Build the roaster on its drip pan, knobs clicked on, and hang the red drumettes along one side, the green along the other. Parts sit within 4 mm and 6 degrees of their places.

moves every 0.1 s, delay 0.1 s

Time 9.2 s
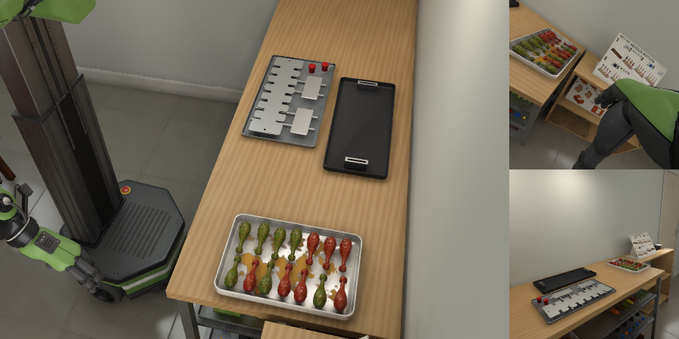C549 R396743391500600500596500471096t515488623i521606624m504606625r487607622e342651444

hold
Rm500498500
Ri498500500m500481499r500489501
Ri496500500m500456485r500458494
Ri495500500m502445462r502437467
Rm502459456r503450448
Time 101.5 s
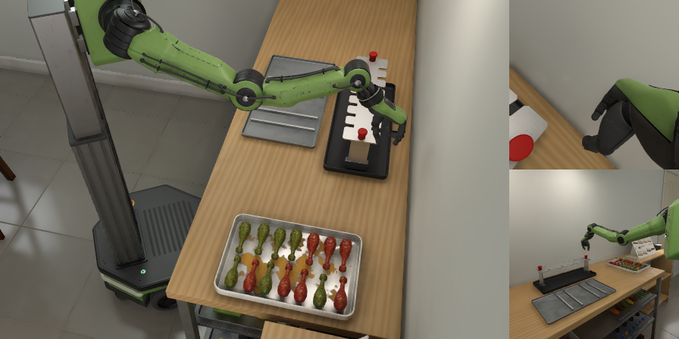C549 R579755489498597478598498481017t515524624i515570626m506543574r490540566e484721509

B500500417
B500500419
B500500422
B500500427
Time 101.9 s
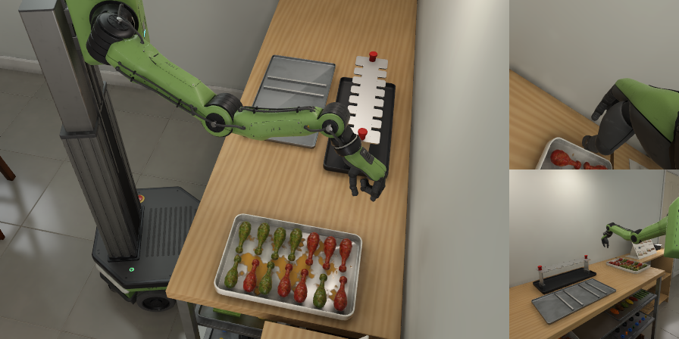C549 R555755443493598479591498458017t515524624i515570626m506543574r490540566e468721486

B500500431
B500500436
B500500442
R500499501 B500500450
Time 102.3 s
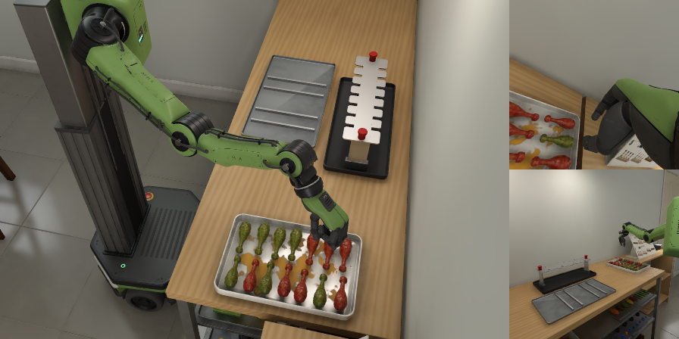C549 R528755412489598481581498441017t515524624i515570626m506543574r490540566e450721471

B500500457
B500500465
R501500501 B500500473
B500500482
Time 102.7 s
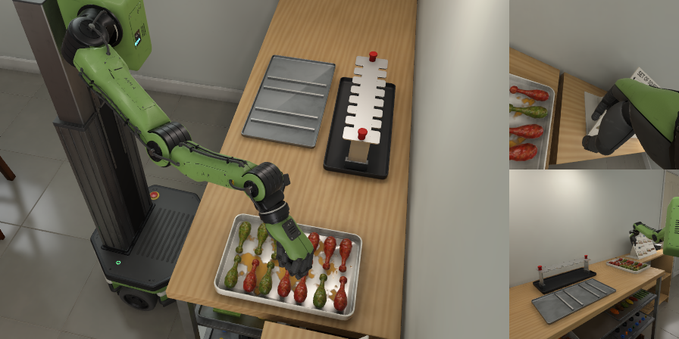C549 R510754397487598482574497433017t515524624i515570626m506543574r490540566e440721464

B500500490
R501500502
hold
hold
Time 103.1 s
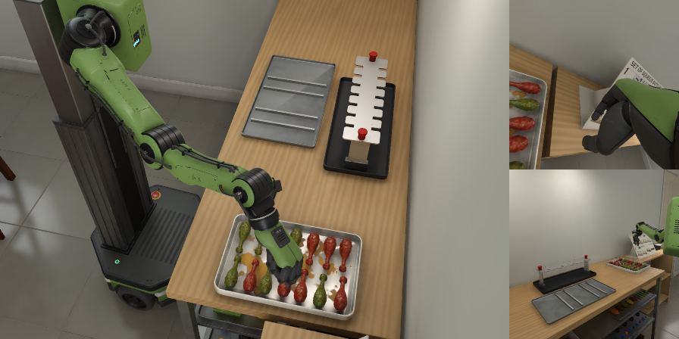C549 R507755395487598482573497431017t515524624i515570626m506543574r490540566e438721463

hold
hold
R500508508498496502500
R499517517495492503500
R496528528492488505500
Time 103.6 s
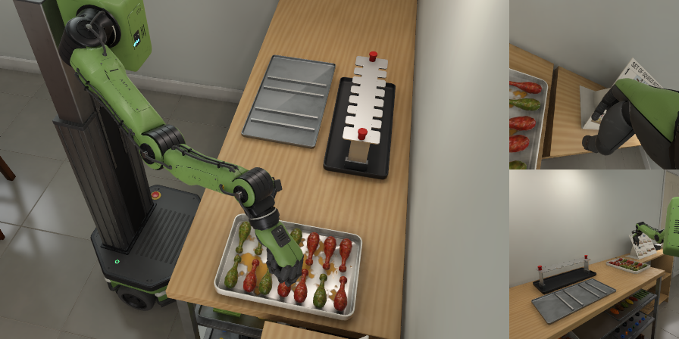C549 R507757397486597480575498434017t515524624i515570626m506543574r490540566e436726464

R493534537491484506500
R488537546491482507500
R483535550492482506500
R480531550493483505500
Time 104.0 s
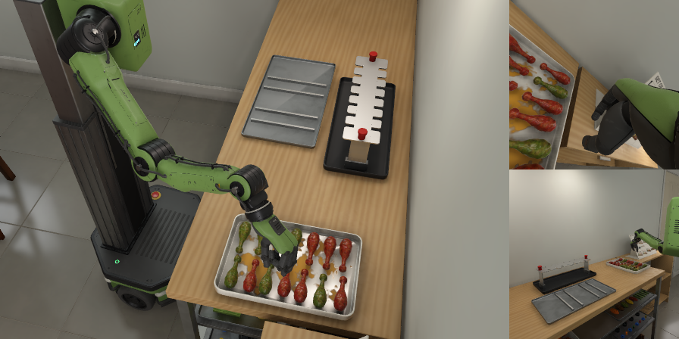C549 R503771413484592464589497454017t515524624i515570626m506543574r490540566e423747473

R480525546495485504500
R484518536497489503500
R488512525498492502500
R494506513
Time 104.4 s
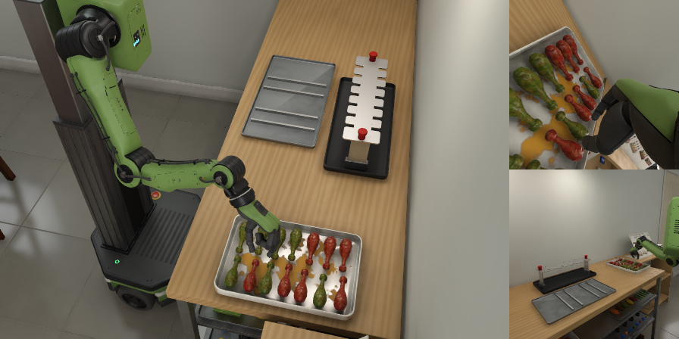C549 R495780430488588454596499473017t515524624i515570626m506543574r490540566e410758480

R499502505500499501500
R501500501
hold
R500502500
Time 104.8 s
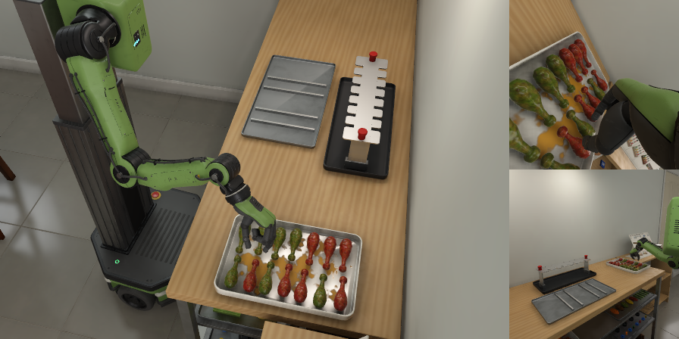C549 R494781432488588453597500475017t515524624i515570626m506543574r490540566e410759480

R499511500
R498522499501500500500
R498531499
R498534499501499500500
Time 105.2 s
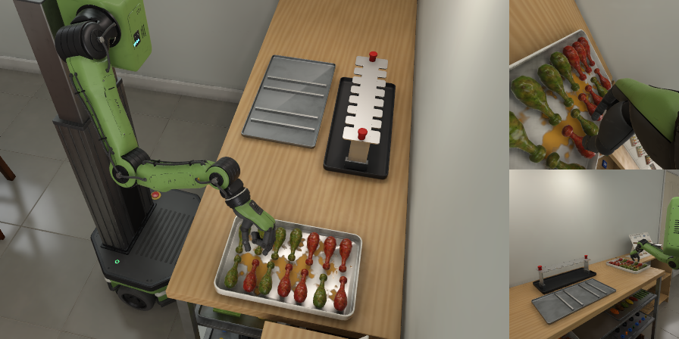C549 R494786432488588454597500475017t515524624i515570626m506543574r490540566e409760481

R498529500501499500500
R499519500
R500510500
hold
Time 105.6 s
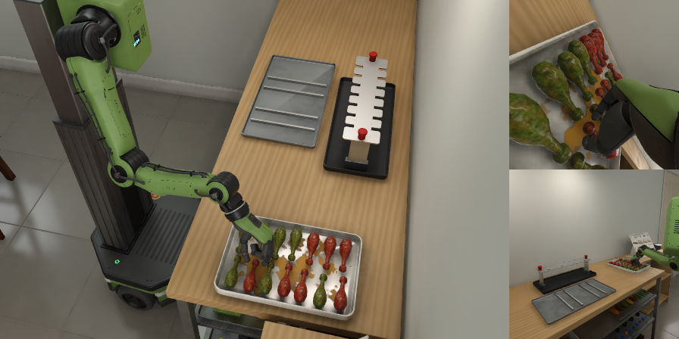C549 R493798432489589455597501476017t515524624i515570626m506543574r490540566e407761483

hold
Rt500504501i500495500
Ri500494500
R500500501500500500500t500505500i501493500
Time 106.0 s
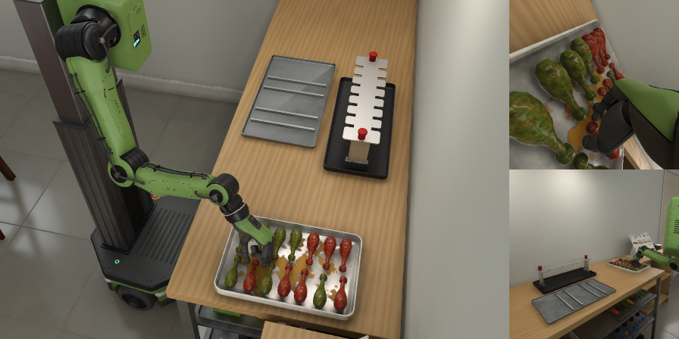C549 R493799432489589455597500476015t515526625i515567626m506543574r490540566e407761483

Rt500506500i501493500
Rt500506500i501494500
Rt500505500i501493500
Rt501504498i501494498
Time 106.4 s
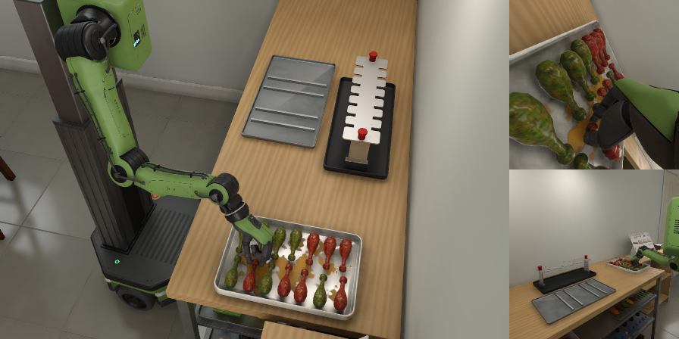C549 R493798432489589455597500477007t515530625i515562626m506543574r490540566e407761483

Rt501504498m500500498r500500498
Rm500500497r500500497
Rt500505499m500500497r500500497
R500499500m500500497r500500497
